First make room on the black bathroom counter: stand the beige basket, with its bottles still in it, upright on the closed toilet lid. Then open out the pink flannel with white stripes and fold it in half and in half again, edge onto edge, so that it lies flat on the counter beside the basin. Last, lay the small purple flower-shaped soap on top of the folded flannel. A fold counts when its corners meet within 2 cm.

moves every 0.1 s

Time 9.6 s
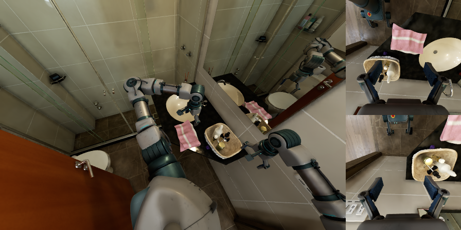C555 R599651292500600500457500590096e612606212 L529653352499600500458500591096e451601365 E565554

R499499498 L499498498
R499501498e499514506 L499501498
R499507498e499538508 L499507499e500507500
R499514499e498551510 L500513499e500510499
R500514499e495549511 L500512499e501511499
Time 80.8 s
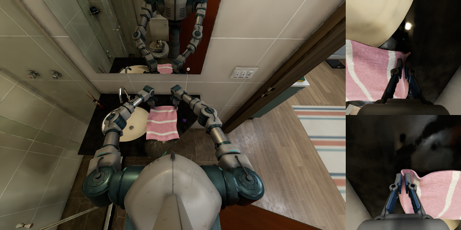C562 R506717388499600499498499400007e548643323 L458719387501600500503500600005e419650318 E500562

R495502501 L492498502
R491499502 L488496503
R489496501501500499490 L487494503
R492495500 L490494501
R497496498 L495495499
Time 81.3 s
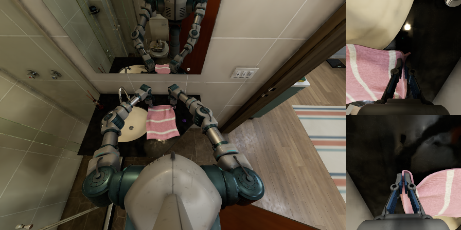C562 R501716388500600500498500400004e542641321 L454717387501600500503500600005e417648316 E500562

hold
R503498497
hold
hold
hold
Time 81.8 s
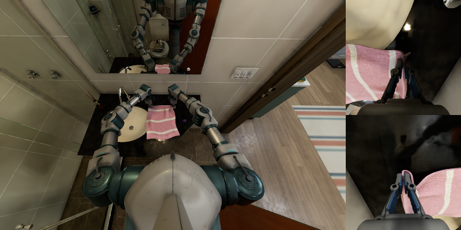C562 R501716388500600500498500400004e542641321 L454717387501600500503500600005e416648316 E500562

R502497496 L501497505
R502495497 L501496512
R503495497 L502496514
R503495497 L502496513
L501496507
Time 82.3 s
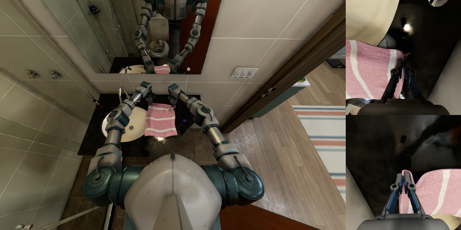C562 R501715388500600500498500400004e543641321 L454716393501600500503500600005e424646319 E500562

hold
hold
hold
hold
hold
R502487493502500500500 L500487493502499500500
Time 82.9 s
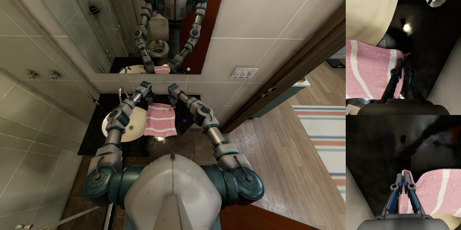C562 R501715388500600500498500400004e543641321 L454716394500600500503500600005e424646319 E500562

R502476487505500500500e539493508 L500476488505499500500e471496494
R503472481509499500500e547490507 L500471481509499501500
R503472477511498500500 L500471476511498501500
R503473474513498500500 L500473471513498500500
R503477469515498500500 L499477466515498500500
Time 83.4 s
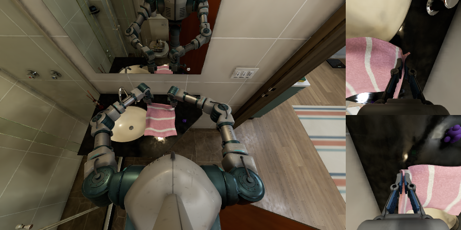C562 R501702378500598518500518402004e568636324 L454703384500598518500482598005e402644311 E500562

R504482464517498500500 L499482461517498501500
R504487461518498500500 L500487459518497501500
R504492460518498500500 L499492458518497501500
R504498460517498500500 L499499457518498502500
R504505459517499500500e508511494 L499506457518499502500
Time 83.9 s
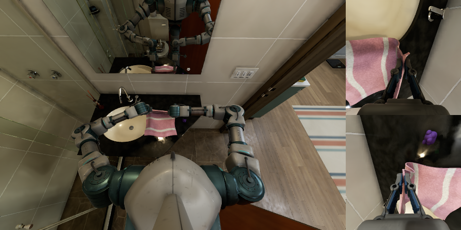C562 R502696358498587550503550413004e582637321 L454697362499587550497450587005e384647296 E500562

R505512459518500500500 L498513457518499502500
R505517460518500500500 L498518457517499502500
R504520464515500500500 L498520462515499502500
R504520469512501500500 L498520468513499502500
R505519476510501500500 L498519475510499502500
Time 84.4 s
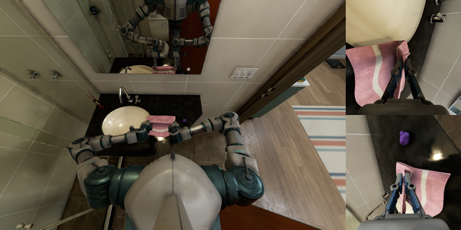C562 R503706339496569572503572431003e581650317 L454707341498569572497427569005e379657281 E500562

R504514483507500500500 L497514483507499501500
R504506491 L498507491
R504501497501501499500 L498501497
hold
hold
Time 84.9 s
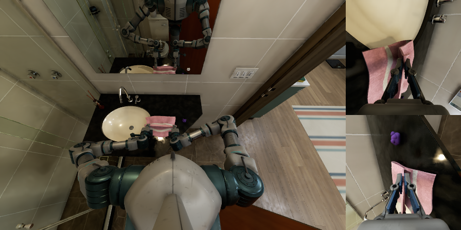C562 R503710335496564576503576436003e579654315 L454711336498565576497424565005e378660277 E500562

hold
hold
R505500493e499500501 L500500492
R506501487e498502500 L502501485
R505501484 L503500482
R504501485 L502500484
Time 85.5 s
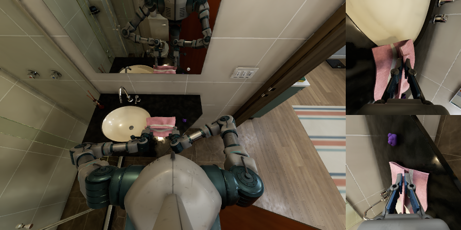C562 R503710331496564576503576436003e579655315 L455711332498565576497424565005e379661275 E500562

R504500491 L501500490
R503499497
hold
hold
hold
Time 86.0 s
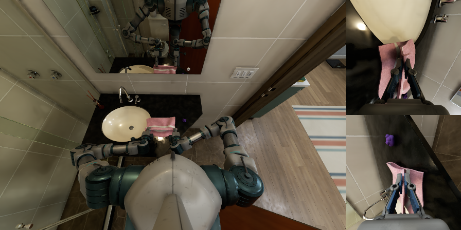C562 R504710329496565576503576436003e579656314 L455711329498565576497424564005e379662275 E500562

hold
hold
R502490507498500499500 L499490507498499501500e500493509
R502481516496500499500 L499480517496499501500e499487516
R502475526493501500500 L499474527493500500500
R503474534491501499500 L499473535491500500500
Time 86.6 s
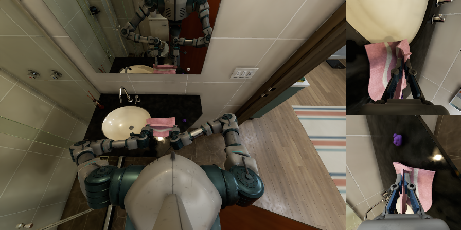C562 R504704335496569572503572431003e581650317 L455705336498569572497428569005e379657280 E500562

R503477539490500499500 L499476539490499500500
R503484535491500500500 L500484534491499500500
R503501508499500500500 L500501506499500500500
R503516480508500500500e495515496 L499516477508500501500
R502520468511500500500e491521494 L498520466511500502500
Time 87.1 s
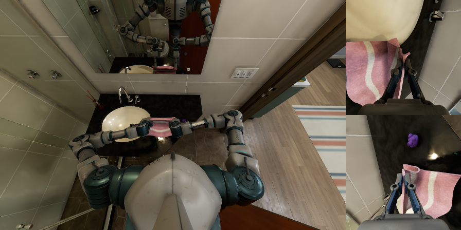C562 R504702343496573568503568427003e583645317 L455703344498573568497432573005e380655283 E500562

R501518471509501500500 L498518469509499501500
R502516478507501500500 L499516477507499501500
R503513484505500500500 L499513483505500501500
R503507491503500500500 L500507490503500501500
hold
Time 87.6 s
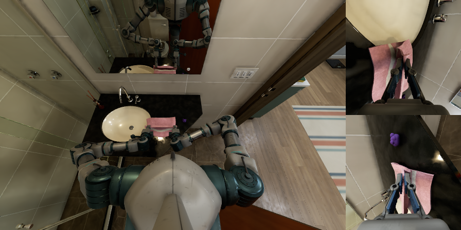C562 R503710334496565576502576436003e580654315 L455710333498565576497424565004e379661276 E500562

hold
hold
hold
R502487501498501499500 L499488504498499500500
R501472504495501499500 L498476509495499500500e497486513
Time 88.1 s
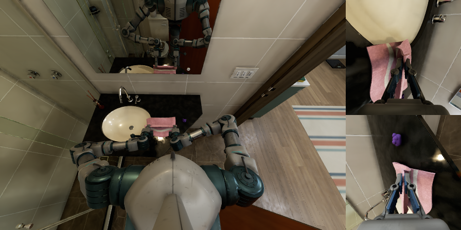C562 R503706334496566575503575434003e580653316 L455707335498566575497425566004e379660277 E500562

R500462511491500499500 L498468516491500500500e497479520
R500457519489500499500 L498464524489500500500e500477524
R501460530488500499500 L499467532488499500500
R503468538488501499500 L500473538488499500500
R504478544487501499500 L501482543487500500500
